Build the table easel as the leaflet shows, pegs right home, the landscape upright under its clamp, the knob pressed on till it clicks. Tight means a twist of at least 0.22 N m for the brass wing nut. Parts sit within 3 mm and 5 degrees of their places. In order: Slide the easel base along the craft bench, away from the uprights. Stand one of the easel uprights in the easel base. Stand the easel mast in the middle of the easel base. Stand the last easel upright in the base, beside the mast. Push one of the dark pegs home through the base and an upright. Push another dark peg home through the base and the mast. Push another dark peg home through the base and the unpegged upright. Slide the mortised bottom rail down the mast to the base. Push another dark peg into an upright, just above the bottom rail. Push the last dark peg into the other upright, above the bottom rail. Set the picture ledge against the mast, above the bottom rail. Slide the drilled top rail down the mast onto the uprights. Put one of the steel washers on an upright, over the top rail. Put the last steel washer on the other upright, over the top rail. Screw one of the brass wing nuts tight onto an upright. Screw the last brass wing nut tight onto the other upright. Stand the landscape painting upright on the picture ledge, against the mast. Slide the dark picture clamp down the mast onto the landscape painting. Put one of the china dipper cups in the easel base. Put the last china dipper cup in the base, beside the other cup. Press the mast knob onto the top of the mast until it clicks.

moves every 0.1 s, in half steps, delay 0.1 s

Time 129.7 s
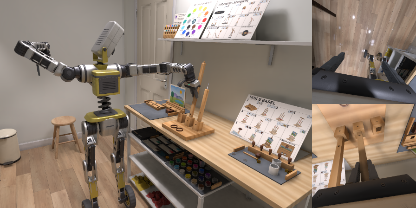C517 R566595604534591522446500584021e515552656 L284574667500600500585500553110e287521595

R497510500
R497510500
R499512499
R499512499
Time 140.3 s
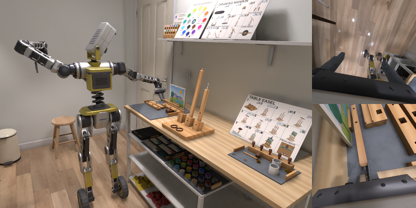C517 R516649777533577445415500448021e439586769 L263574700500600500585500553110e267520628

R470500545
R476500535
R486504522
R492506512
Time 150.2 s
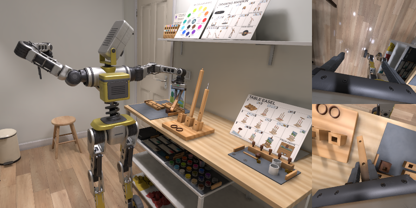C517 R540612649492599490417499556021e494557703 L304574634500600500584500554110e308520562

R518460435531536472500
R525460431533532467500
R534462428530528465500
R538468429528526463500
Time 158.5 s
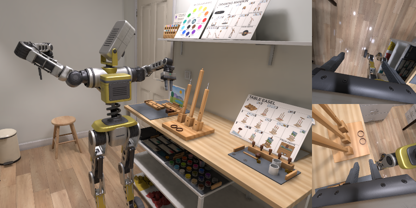C517 R523590626506588454415480452029e477566701 L309574626500600500584500554110e314521552

B457500500
B452500500
B447500500
B442500500
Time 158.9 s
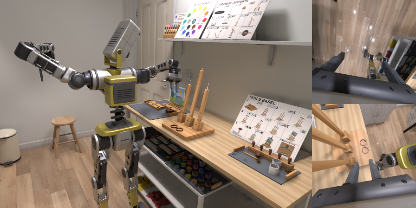C517 R534590609506588454415480452029e488566683 L320574610500600500584500554110e325521535

B438500500
B436500500
B433500500
B431500500
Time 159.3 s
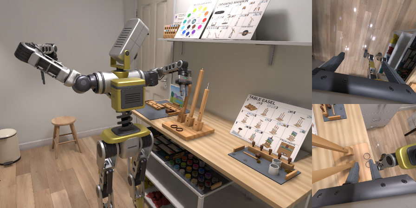C517 R548590586506589454415480452029e503566659 L335574586500600500584500554110e340521511

B429500500
B429500500
B429500500
B429500501
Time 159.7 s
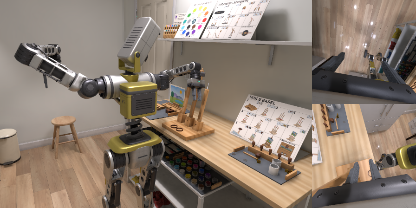C517 R565590559505589454415480452029e520566632 L352574560500600500584500554110e357521484

B430500501
B432500500
B435500500
B438500500
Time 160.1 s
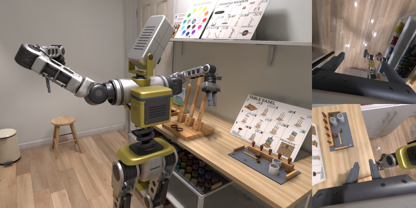C517 R582590533506589454415480452029e536566607 L368574534500600500584500554110e374521459

B441500500
B445500500
B450500500
B455500500
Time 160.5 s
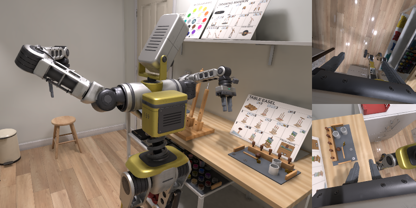C517 R596590512505589454415480452029e549566586 L382574512500600500584500554110e387521438

B461500500
B467500500
B473500500
B479500500
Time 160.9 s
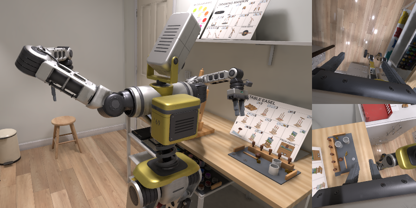C517 R604590498505589454415480452029e557566574 L391574498500600500584500554110e395521425

B486500500
B493500500
hold
hold
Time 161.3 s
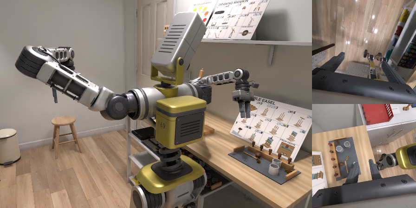C517 R607590494505589454415480452029e560566570 L393574494500600500584500554110e397521422

hold
hold
hold
R503506511498482511500
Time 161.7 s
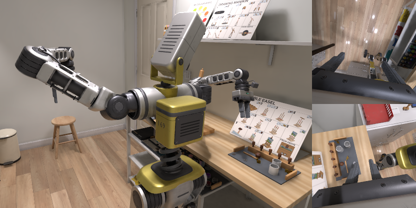C517 R607590494506589454415480452029e559566570 L393574494500600500584500554110e397521422

R508514524495462523500
R514522535497448533500
R522530539499440540500
R529538543503438541500
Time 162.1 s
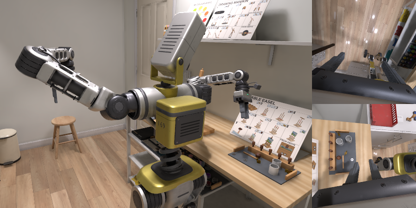C517 R609594499503588453439464430029e555562571 L393574494500600500584500554110e397521422

R534544542507440542500
R540548542512442543500
R546554545516444542500
R551562544520446543500
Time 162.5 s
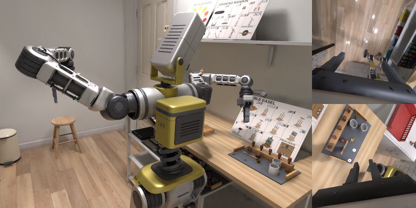C517 R618604509493591458490458410029e562554570 L393574494500600500584500554110e397521422

R554566544525450544500
R557568541527456544500
R555568537527460541500
R548564530526466534500
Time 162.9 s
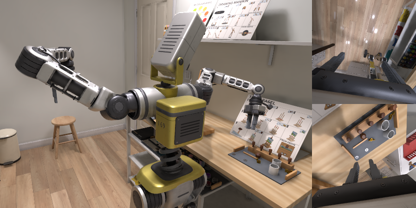C517 R630618518475592470535479409029e582551563 L393574494500600500584500554110e397521422

R539556522521474527500
R529546516514486518500
R522536509507494507500
R512520505
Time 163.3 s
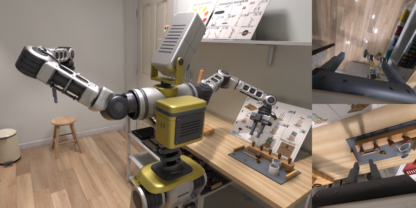C517 R637630523463590477552499414029e595554556 L393574494500600500584500554110e397521422

R503506503
R500500500500500500500
R500500500
hold
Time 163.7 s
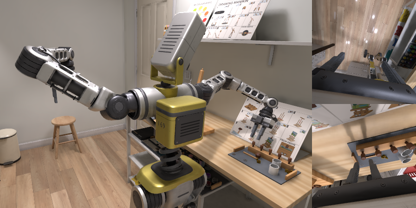C517 R638631523463590477552500415029e595554556 L393574494500600500584500554110e397521422

hold
hold
R497504497
R494508497500502500500
R496514499
